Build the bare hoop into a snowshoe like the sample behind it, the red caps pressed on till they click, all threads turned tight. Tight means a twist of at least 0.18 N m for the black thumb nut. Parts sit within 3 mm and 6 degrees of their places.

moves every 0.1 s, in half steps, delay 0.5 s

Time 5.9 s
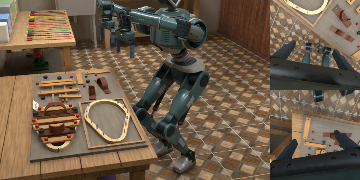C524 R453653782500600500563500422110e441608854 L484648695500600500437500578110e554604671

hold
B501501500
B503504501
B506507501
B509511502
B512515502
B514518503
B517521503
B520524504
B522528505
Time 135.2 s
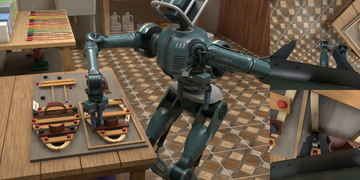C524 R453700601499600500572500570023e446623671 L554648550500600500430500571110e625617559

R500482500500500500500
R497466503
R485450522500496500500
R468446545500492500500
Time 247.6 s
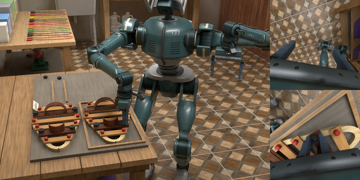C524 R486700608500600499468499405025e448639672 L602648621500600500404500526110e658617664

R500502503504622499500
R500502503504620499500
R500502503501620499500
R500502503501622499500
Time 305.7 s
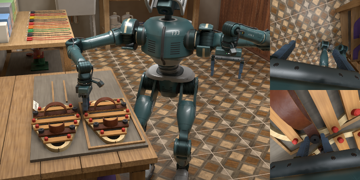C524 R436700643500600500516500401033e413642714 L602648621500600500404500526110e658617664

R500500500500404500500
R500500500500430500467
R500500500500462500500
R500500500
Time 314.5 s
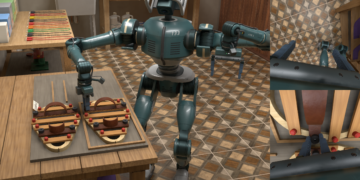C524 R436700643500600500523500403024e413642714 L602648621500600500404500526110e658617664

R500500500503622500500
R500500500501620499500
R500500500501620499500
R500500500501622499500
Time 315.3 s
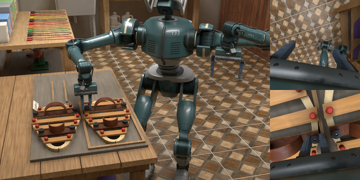C524 R436700643500600500400500498024e413644714 L602648621500600500404500526110e658617664

R500500500500620500500
R500500500501622499500
R500500500501620499500
R500500500501618499500e500500500
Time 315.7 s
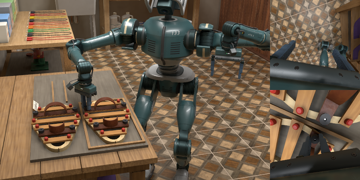C524 R436700643500600500437500578024e413644714 L602648621500600500404500526110e658617664

R500502500501618499500
R500502500501596499500
R500500500501570499500
R500500500501538499500
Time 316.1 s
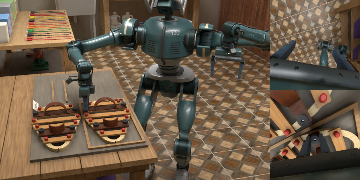C524 R436700643500600499520501598024e414646714 L602648621500600500404500526110e658617664

hold
hold
R500500500501500499510
R500500500501500499509
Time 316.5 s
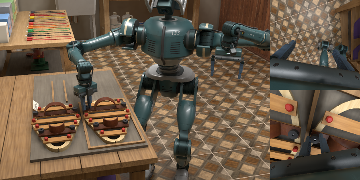C524 R436700643500600499579501561024e414646714 L602648621500600500404500526110e658617664

hold
hold
R500500500500496500500
R500500500500476500500
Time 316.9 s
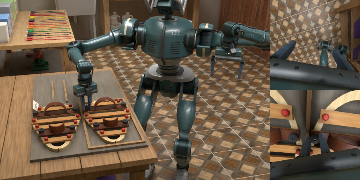C524 R436700643500600500583500556028e414647714 L602648621500600500404500526110e658617664

R500500500499450501500
R500500500499418501500
R499500501499394501500
R499500501500384500500
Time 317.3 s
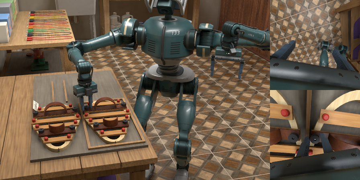C524 R436700643500600500582500557033e414647714 L602648621500600500404500526110e658617664

R500500500500382500500
R501500499497380500500e497488500
R501500499497380500500
R500500500500382500500
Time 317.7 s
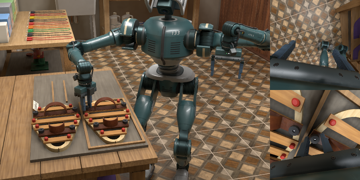C524 R436700643500600500539500592033e414646714 L602648621500600500404500526110e658617664

R500500500500382500500
R500500500499382501500
R500500500497380500500
R500500500497380500500
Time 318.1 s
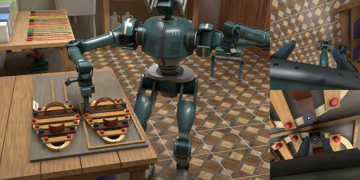C524 R436700643500600500453500588033e413644714 L602648621500600500404500526110e658617664

R500500500499380501500
R500500500499382501500
R500500500500382500500
R500500500500382500500e499490499
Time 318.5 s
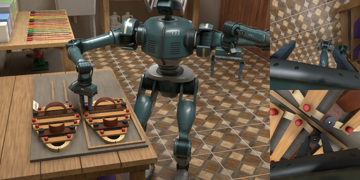C524 R436700643500600500402500520033e413644714 L602648621500600500404500526110e658617664

R500500500499386501500
R500500500499408501500
R500500500500432500467
R500500500500462500500
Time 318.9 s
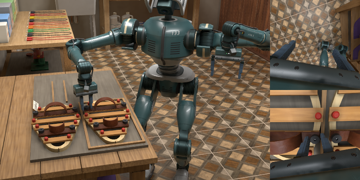C524 R436700643500600500423500437033e413643714 L602648621500600500404500526110e658617664

hold
hold
R500500500500504500500
R500500500501524499500
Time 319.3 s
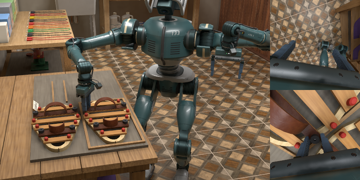C524 R436700643500600500481500402033e413642713 L602648621500600500404500526110e658617664

R500500500501550499500
R500500500501580499500
R500500500501602499500
R500500500501610499500
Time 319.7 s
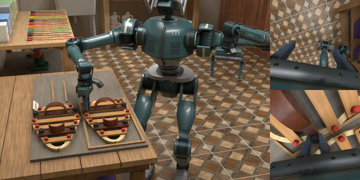C524 R436700643500600500486500401023e413642714 L602648621500600500404500526110e658617664

R500500500501614499500
R500500500501616499500e500498500
R500500500501614499500
R500500500503616497500
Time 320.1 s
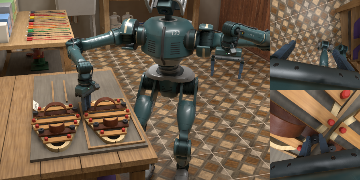C524 R436700643500600500436500423023e413643714 L602648621500600500404500526110e658617664

R500500500502616496500
R500500500500614497500
R500500500501610499500
R500500500501592499500
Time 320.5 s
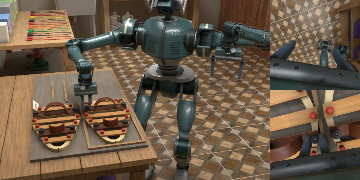C524 R436700643499600499400499496023e413643714 L602648621500600500404500526110e658617664

R500500500500564497500
R500500500500536497500
hold
R500500500500504500500
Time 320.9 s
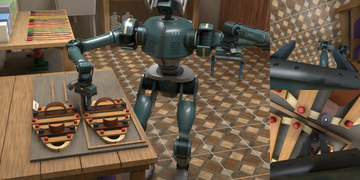C524 R436700643499600500431500573023e413645714 L602648621500600500404500526110e658617664

hold
hold
R500500500500502500511
hold
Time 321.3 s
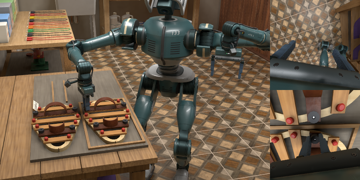C524 R436700643500600500456500590023e413645714 L602648621500600500404500526110e658617664

hold
hold
R500498500
R500484500
R499464501500500500540
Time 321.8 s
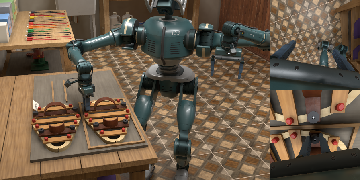C524 R436700643500600500457500590034e413645714 L602648621500600500404500526110e658617664

R497438505500500500540
R493420517500502500540
R480422547500510500540
R463434581500520500540
R455454602500526500540
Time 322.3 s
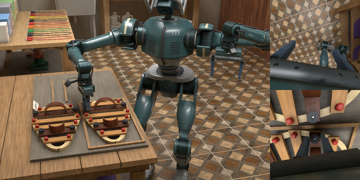C524 R436698643500600500457500590034e413644714 L602648621500600500404500526110e658617664

R453468609500530500539
R453478612503532500500
R451484613503534500500
R448486613501534499500
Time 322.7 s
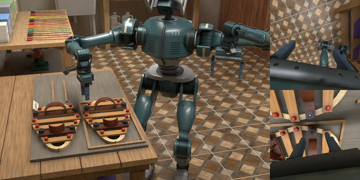C524 R433682650500600500462500592067e410638723 L602648621500600500404500526110e658617664

R448486613500534500500e530464626
R451486616501534501500e541472621
R452488615501534501500
R451488613501532499500
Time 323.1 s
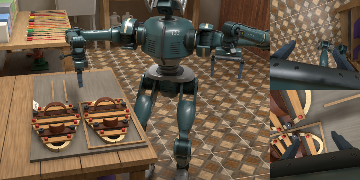C524 R424676674500600500484500599103e408631750 L602648621500600500404500526110e658617664

R450486615501530499500
R455488602501526501500
R461490588501520501500e552494558
R472492565500514500500e537502539
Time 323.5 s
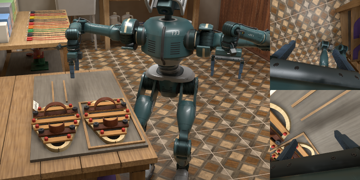C524 R413673699500600499510501600110e417624776 L602648621500600500404500526110e658617664

R481494544500508500500
R490498522503504500500
hold
hold
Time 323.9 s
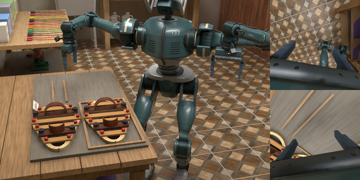C524 R404670722500600500531500595110e431621793 L602648621500600500404500526110e658617664

hold
hold
hold
hold
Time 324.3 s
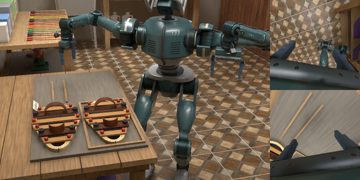C524 R401669731500600500536500593110e434620797 L602648621500600500404500526110e658617664

hold
hold
hold
hold
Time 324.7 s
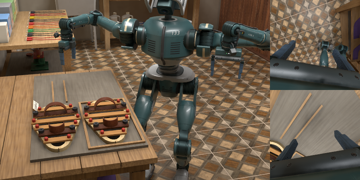C524 R401669731500600500536500593110e434620796 L602648621500600500404500526110e658617664

hold
hold
hold
hold
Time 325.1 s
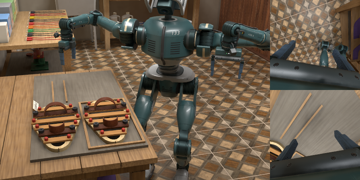C524 R401669731500600500536500593110e434620796 L602648621500600500404500526110e658617664

done
